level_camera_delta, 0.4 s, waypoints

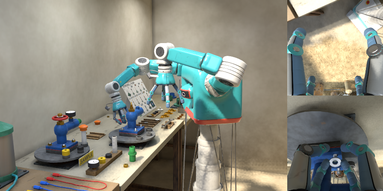R -127 499 1801, 31 94 -17, 92 -25 30, 33, tips 0 -23 123, 23 0 123, 0 24 123, -23 0 123. L 88 277 1305, 0 100 0, -7 0 100, 126, tips 0 73 123, 73 0 123, 0 -73 123, -73 0 123. Base. Camera 605, 0 19 98, 100 2 0

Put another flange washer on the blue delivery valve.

R506504496500500500498t500500500i500500500m500497499r502500499 L500500500 B501500500
